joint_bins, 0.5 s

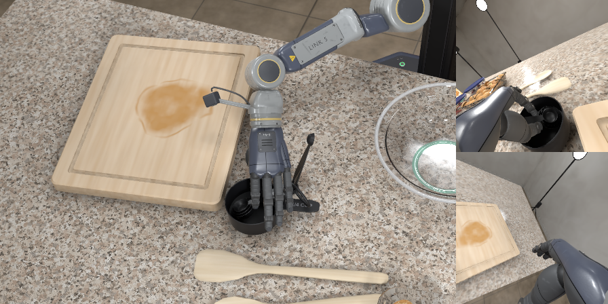R joints 6 101 -65 67 57 -97 53, 592 2 346, 0 0 -100, 100 0 0, 96, tips 15 -12 123, 21 106 124, 4 106 125, -13 107 122, -28 104 102. L joints 31 62 -46 32 -10 -62 83, 684 534 45, 21 21 -95, -26 -93 -26, 50, tips 19 -36 125, 21 -63 127, 4 -139 114, -15 -134 108, -36 -120 89. Torso joints 636. Camera 905 1315 1264, -14 -59 -80, -93 36 -11

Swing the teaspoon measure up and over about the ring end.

128 128 128 128 128 128 128 255 128 128 128 128 128 128 128 128 128 128 128 128 128 128 128 128 129 129 131 129 124 126 93 128 129 128 128 128 128 128 128 128 128 128 128 128 128 128 128
